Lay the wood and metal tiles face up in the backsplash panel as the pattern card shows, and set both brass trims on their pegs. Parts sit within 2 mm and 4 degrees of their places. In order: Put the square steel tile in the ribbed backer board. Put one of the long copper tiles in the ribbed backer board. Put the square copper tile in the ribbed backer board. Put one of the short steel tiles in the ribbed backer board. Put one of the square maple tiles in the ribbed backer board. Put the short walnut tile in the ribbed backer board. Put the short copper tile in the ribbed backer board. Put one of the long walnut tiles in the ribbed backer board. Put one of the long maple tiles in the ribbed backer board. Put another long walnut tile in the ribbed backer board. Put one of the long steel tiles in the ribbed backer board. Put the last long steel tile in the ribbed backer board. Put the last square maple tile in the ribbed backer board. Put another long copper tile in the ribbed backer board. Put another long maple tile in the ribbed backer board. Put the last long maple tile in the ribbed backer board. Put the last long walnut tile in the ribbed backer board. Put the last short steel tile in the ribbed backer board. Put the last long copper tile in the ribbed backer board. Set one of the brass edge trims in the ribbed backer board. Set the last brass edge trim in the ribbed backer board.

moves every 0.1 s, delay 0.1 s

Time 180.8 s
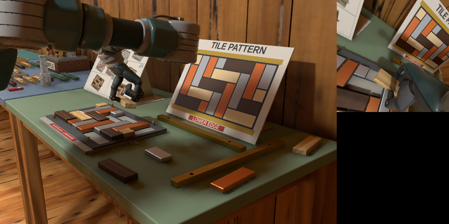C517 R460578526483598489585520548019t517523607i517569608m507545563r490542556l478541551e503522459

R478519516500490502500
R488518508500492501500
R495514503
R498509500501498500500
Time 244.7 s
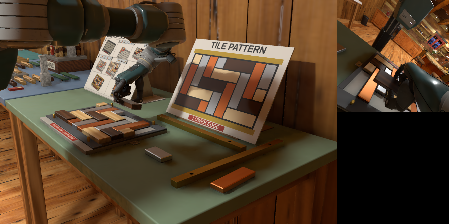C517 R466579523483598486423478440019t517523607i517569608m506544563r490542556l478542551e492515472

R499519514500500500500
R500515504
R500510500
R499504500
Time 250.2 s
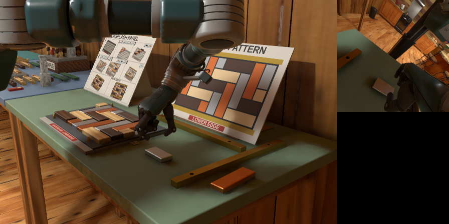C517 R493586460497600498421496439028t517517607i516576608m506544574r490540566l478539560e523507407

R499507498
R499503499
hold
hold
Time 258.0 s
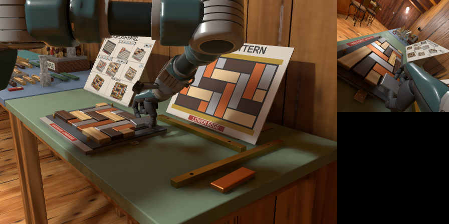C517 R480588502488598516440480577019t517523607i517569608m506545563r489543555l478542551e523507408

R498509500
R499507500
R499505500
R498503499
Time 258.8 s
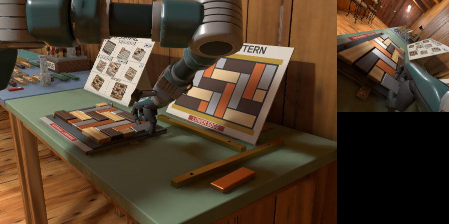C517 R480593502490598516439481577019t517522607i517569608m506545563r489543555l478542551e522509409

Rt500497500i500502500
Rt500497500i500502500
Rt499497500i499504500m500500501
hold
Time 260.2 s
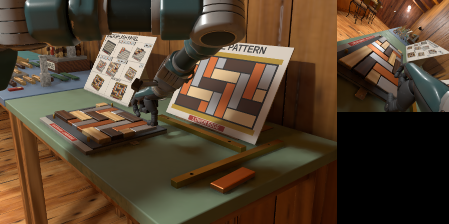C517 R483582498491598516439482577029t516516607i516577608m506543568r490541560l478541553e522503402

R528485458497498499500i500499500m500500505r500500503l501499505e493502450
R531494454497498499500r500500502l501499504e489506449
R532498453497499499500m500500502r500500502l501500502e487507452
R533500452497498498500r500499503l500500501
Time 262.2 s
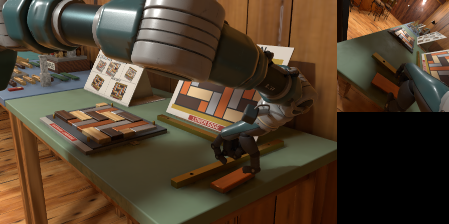C517 R537589424498600501431498573027t516517607i516576608m506543574r490540566l479539560e505509355

hold
hold
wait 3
R498505500
R498511500
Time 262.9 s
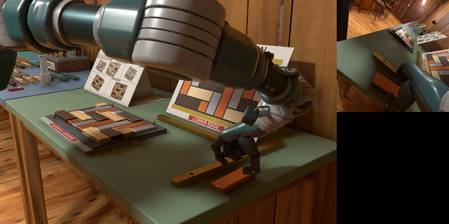C517 R537590424498600501431498573027t516517607i516576608m506543574r490540566l479539560e505509355

R499515500
R500514501
R499511500
R498508500
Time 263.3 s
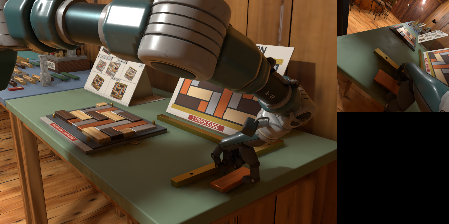C517 R538595424498600501431498572027t516517607i516576608m506543574r490540566l479539560e507509358

R498504500
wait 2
Rt501503500i500497500
Rt501506500i500495500
Ri501495500
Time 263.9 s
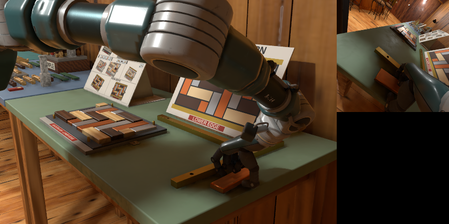C517 R537597424498600501431498572025t516519607i516575608m506543574r490540566l479539560e507509359

Ri500501500
Ri500502500
Rt499498499i500497499
Rt500503498i501491497m500500497r500500498l500501498
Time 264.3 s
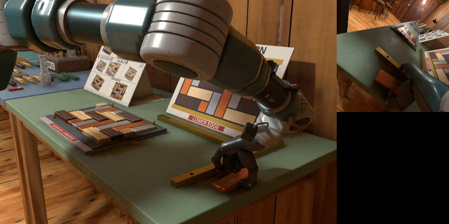C517 R537597424498600501431498572021t517523607i517573608m506543574r490540566l479539560e507509359

Rt501509497i502486496r500500497l501500497
Rt501511497i502488496m500500497l501501497
Rt501512497i502488496m500500497r500500497l501501497
Rt501513496i502488495m500500497r500500497
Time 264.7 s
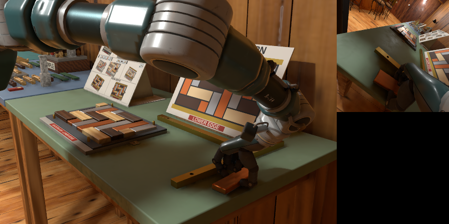C517 R537597424498600501431498572019t516522607i517569607m506544570r490540562l479540556e507509359

Rm500500497l500500498
Ri502487495m500500497r500501497l500500498
R499498500
R499490500m500500497r500501497l500501498
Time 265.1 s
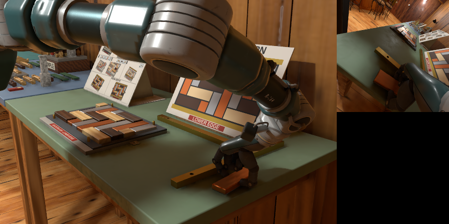C517 R537596424498600501431498572019t516523607i517569608m506544567r490541559l479540554e507509358

R498479501
R494466504m500500497r500501498l500501498e490503487
R490459509500501499500e490506488
R481460520499501499500
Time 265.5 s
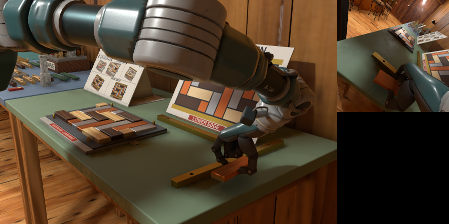C517 R536585425499600501432499573019t517523607i517569608m506544563r490542557l478541551e503510354

R473467530499501499500m500502499r500501499
R466481537498501499500
R464491541
R462497543499500499500
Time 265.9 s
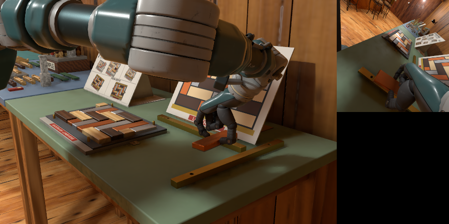C517 R524576439501600499433501574019t517523607i517569608m506545562r490543556l478541551e504509355

R462499542499501499500
R461499542499501499500
R462499542499501499500
R462498542
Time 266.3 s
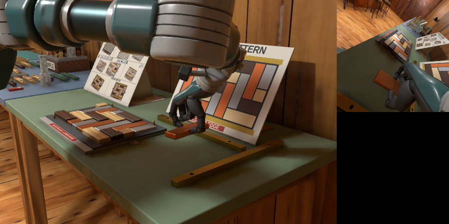C517 R510576454502600497433504574019t517523607i517569608m506546562r490543556l478541551e509507361

R462499542499501499500
R461499542
R461499542499501499500
R462499541
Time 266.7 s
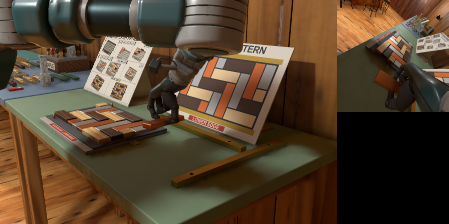C517 R493577473504600495434506575019t517523607i517569608m506546562r490543556l478541551e519505381

R462498541499501499500
R462499541
R462499541499501499500
R462499542499501498500
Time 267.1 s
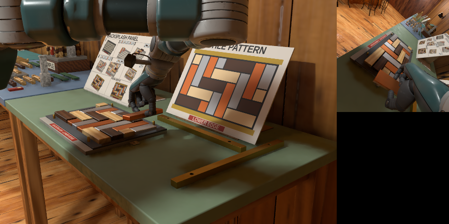C517 R478577490505600493435508576019t517523607i517569608m506546562r490543556l478541551e523504403

R462498542e497483562
R462498541500501499500e492482562
R463498541500501499500e487488560
R462500541499501499500
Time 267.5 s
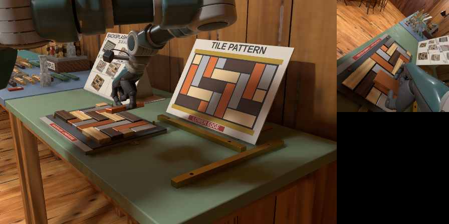C517 R463577507506599491436511576019t517523607i517569608m506546562r490543556l478541551e520499429

R462498542499501499500
R462499541499501498500
R462499541e473499552
R462499541500501499500e471501548
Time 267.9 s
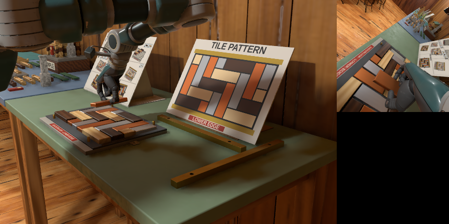C517 R448577524508599489437514577019t517523607i517569608m506546562r490543556l478541551e510498451

R462499542500501499500e468501545
R462500541499501499500e465505543
R463499542e462505541
R463502541499501499500
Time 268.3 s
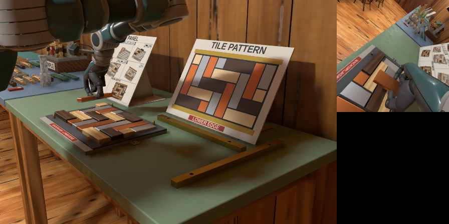C517 R433577541509599487438516577019t517523607i517569608m506546562r490543556l478541551e496499469

R464506540
R470513533500500498500
R478520524
R488521514500501499500
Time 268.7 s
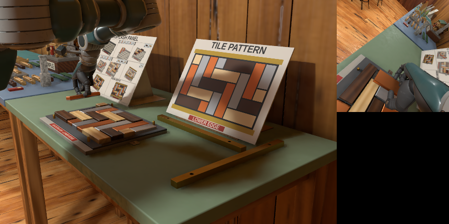C517 R420582555511598486439518577019t517523607i517569608m506546562r490543556l478541551e480506481

R494517506
R499511501
R499506499
hold
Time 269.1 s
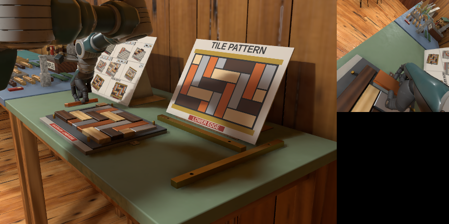C517 R419587557511598486440518578019t517523607i517569608m506546562r490543556l478541551e477509483

R499500499
hold
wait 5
R499503499
R499507499e498503500
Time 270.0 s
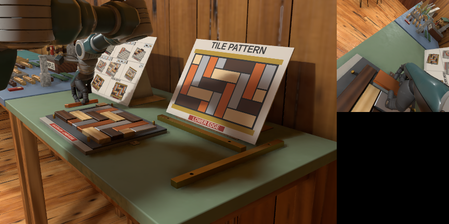C517 R419587556511598486440518578019t517523607i517569608m506546562r490543556l478541551e477510483

R499510499e496505502
R499510500e496506502
R499509500
R500506499
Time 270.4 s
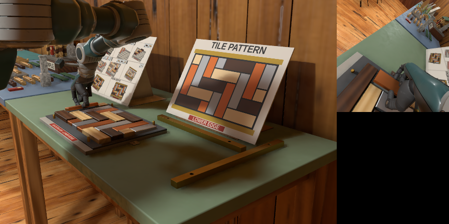C517 R419592557511598486440518578019t517523607i517569608m506546562r490543556l478541551e476512483

R499503499
R499503499t501510496i502490496
Rt500503499i500497499
Rt500499500i500501500
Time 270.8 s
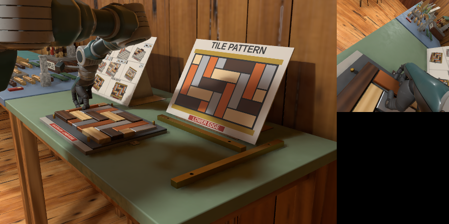C517 R419593557511598486440517578020t517523607i517569608m506546562r490543556l478541551e476512483

hold
Rt499498500i500502500
R499501499t499497500i500503500
Rt497496500i499504500
Rt497496500
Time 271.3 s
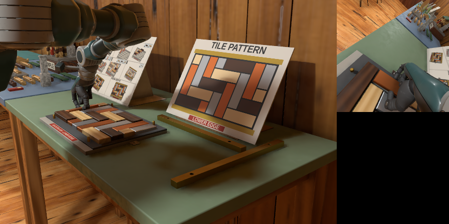C517 R419593557511598486440518578024t517520607i517572608m506546562r490543556l478541551e476512483

Rt498496501
Rt501497500
hold
Rt502498500
hold
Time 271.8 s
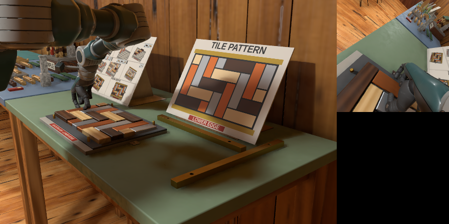C517 R419593557511598486440518578028t515517607i516574608m506546562r490543556l478541551e476512483

hold
R499495498
R499488498
R499479499t501501500i500501500m500499502r500499502l500499501
R499474500t500503500m500499506r500500504
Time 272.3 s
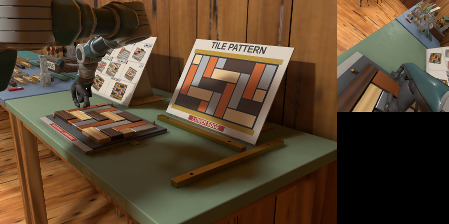C517 R419589556511598486440518578029t516516607i516574608m506545563r490543556l478541551e477510483

R499472500r500499503l501498505
R499475499m500500506r500498506l501499504e502485500
R499480499m500500505r500498505
R499487499m500499505r500499505l500500502
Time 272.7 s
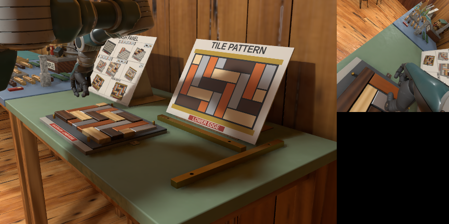C517 R419579557511598486440518578026t516518607i516575608m506544571r490540563l479540556e478504482

R498494499r500500502
R499497500r500500502l500500502
Rm500500501
Rl500500502
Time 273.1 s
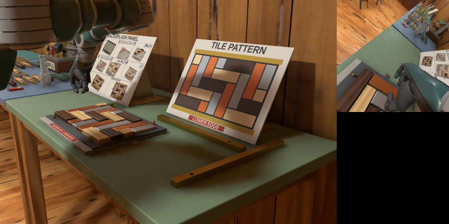C517 R419577557511598486440518578026t516519607i516575608m506543574r490540566l478539558e478503482

hold
Rt501499503i500503505m500500504r500500501
Rt501491512i500513514m499503520r500498512l501498505
Rt501480516i502523516m498525542r498512540l501500526
Rt499474512i504525510m498548544r496545553l497523546
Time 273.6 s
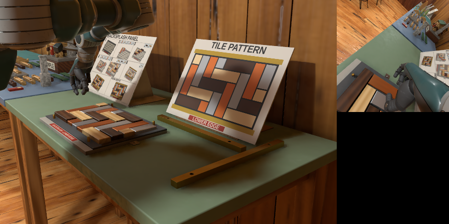C517 R419577557511598486440518578045t517509619i516590622m505548598r490538583l479536568e478503482

Rt500479504i505515502m499557527r496562540l492559538
Rt499490500m500533510r500549515l492562515
Rt499496499i501502500m500518500r501525500
Rm500507499r501511498l500515494
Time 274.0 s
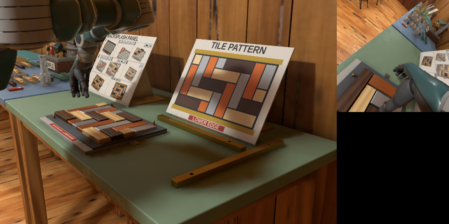C517 R419577557511598486440518578096t516489623i521606624m504601626r488600623l471599605e478503482

R499499499500501500500t499503501i500493501m500499499r500501499l501485505
R502493497t499508501i500488501m500490500r500492499l501479506
R508488494501503500500t499511501i500488501m500488500r500489500l501495503
R521489488501508500500t500512500i500488500m500488500r500489500l501501501
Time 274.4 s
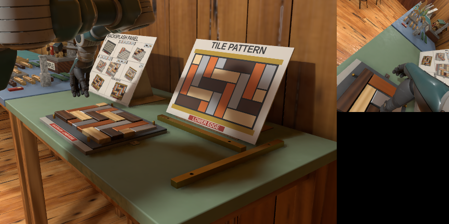C517 R421575556510598486441517579084t515496625i521595625m504595625r488596622l472586609e480501481

R533495481501514501500t500511500i500488500m500488500r500488500l500497500
R542498477502518501500t500511500i500489500m500488500r500489500l500487501e534486474
R546499475502519501500t500512500i500488500m500488500r500489500l500489500e534483470
R546499475502520501500t500511500i500488500m500488500r500488500l500492499
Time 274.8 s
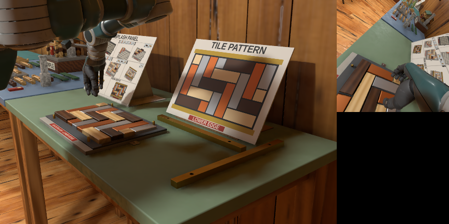C517 R437574548506599487460514591055t515510625i521580626m504580625r488582622l472579610e493495471

R546500475502520501500t500510500i500495500m500495500r500490500l500497500
R545499475502520500500t500508500i500496500m500495500r500495500l500497500
R546500474502520500500t500503500i500496500m500498500r500497500
R545500474502520500500i500498500l500499500e524497465
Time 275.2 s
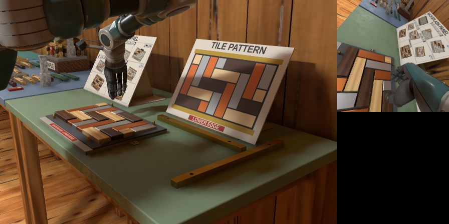C517 R456573538502599489487511599037t515520625i521572626m504572625r488573622l472574609e506493457

R546500474502520500500t500502500i500498500m500499500e521497465
R545500475502520499500i500501500
R545500475502520499500
R545499474502520499500
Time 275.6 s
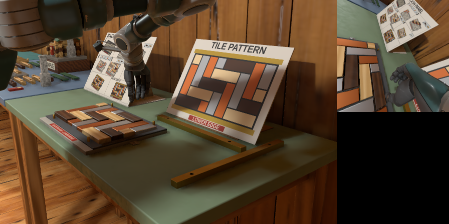C517 R475574528499600493516507598034t515522625i521571626m504572625r488572622l472574609e514493442

R546499474502519499500e514502463
R545500474502519499500e511503466
R545500475502520499500e509503467
R545500475501520498500
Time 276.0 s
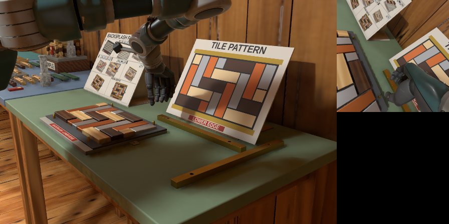C517 R494574518498600496542504591034t515522625i521572626m504571625r488572622l472574609e520494427

R545499475502520498500
R545502475502520498500
R543507475502520498500e503506477
R535514480501517498500
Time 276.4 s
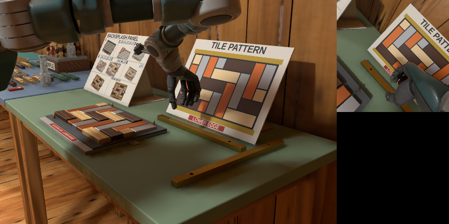C517 R513575508500600500566500575034t515522625i521572626m504571625r488572622l472574609e522497415

R526519485501515498500
R515520491500511498500
R506517496500508499500
R500511499
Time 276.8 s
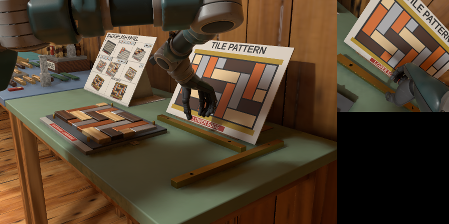C517 R521582504502600500578498563034t515522625i521572626m504571625r488572622l472574609e522500414

R499506499
R499502499
hold
hold
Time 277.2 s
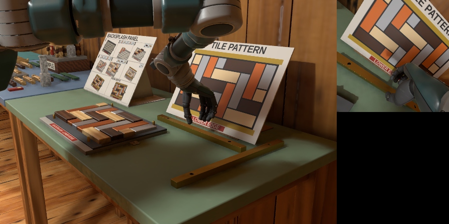C517 R521584504502600500578498562034t515522625i521572626m504571625r488572622l472574609e522501415

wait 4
R498506500
R498513501
R499517501
R499516500
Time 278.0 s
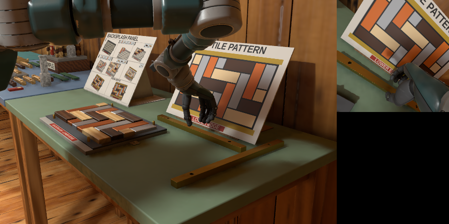C517 R521588505502600500578498562034t515522625i521572626m504571625r488572622l472574609e522503417

R499512499
R499508499
R499504500
hold
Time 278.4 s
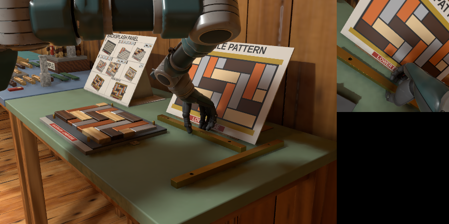C517 R521592505502600500578498562034t515522625i521572626m504571625r488572622l472574609e522505418

hold
Rt500503500i500497500m500497500r500497500l500498500
Rt500505500i500495500m500495500r500495500l500495500
Rt500505500i500495500m500495500r500494500
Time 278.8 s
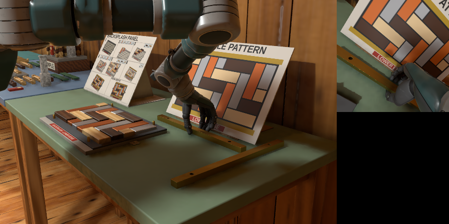C517 R521593505502600500578498562029t515525625i521569626m504569625r488569622l472572609e522505418

Rt500505500i500494500m500495500r500494500l500495500
Rt500505500i500494500m500495500r500494500l500495500
Rt500505500i500494500m500495500r500494500l500495500
Rt500500499m500495500r500499500l500494500
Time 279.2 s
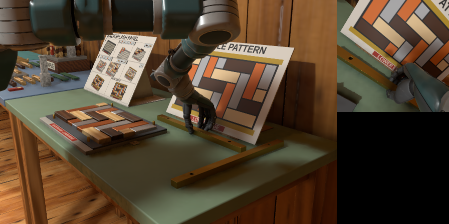C517 R521593505502600500578498562019t515529625i521563626m504563626r488563622l472565609e522505418

Rt500506498i500497499m500499499r500498499l500494500
R499500499500501499500t501515496i500494498m500498499r500497499
Rt502523493i500491497m500497498r500497499
Rt502524492i500490496m500495498
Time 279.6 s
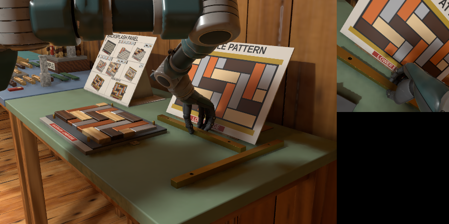C517 R521593505503600500579498562017t515530624i521562626m504562625r487562622l472559609e522505418

Ri499488496m500494498r500496498l500499500
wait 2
R498489500
R497478500e500489496
R494464504500500501500e500484495
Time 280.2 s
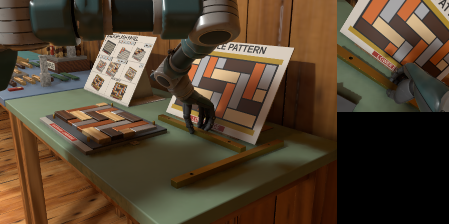C517 R521591505503600500579498562017t516531624i520562626m504562625r487561621l472559609e522503417

R487458507r501498500e499482500
R476460516499499501500e498482510
R465468524499499501500e495486527
R457482530499499502500e492492539
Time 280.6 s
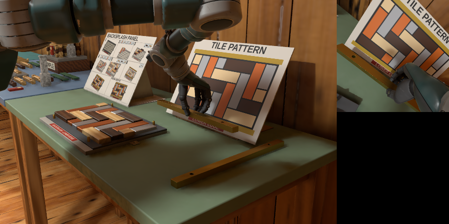C517 R515576509501600500578499562016t516531624i520562626m504562625r488561622l472559609e521496421

R454492532499499502500t500521493r500497499e489493544
R453498532
R453498532499500501500
R453498532499500501500
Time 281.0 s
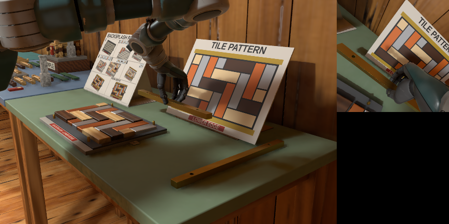C517 R497573522499600498578502563016t516531624i520562626m504562625r488561622l472559609e515495440

R453499532499499502500e477500546
R453501532499499502500
R454503531
R460510526499500501500
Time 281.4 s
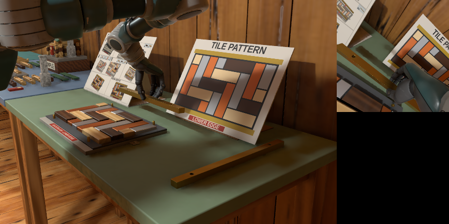C517 R478573535497600496577505563016t516531624i520562626m504562625r487561622l472559609e505496458

R470514521
R482517512500500501500t499521493i500487495m501494497e486510517
R490514506
R496510501
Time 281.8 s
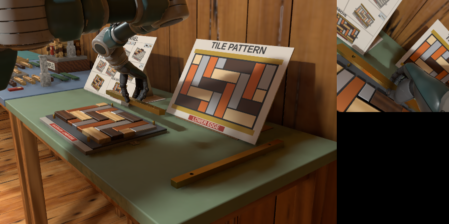C517 R467580542495600495577506563016t516530624i521562626m504562625r487561622l472559609e499500466

R497505500500499500500
R499502500
hold
hold
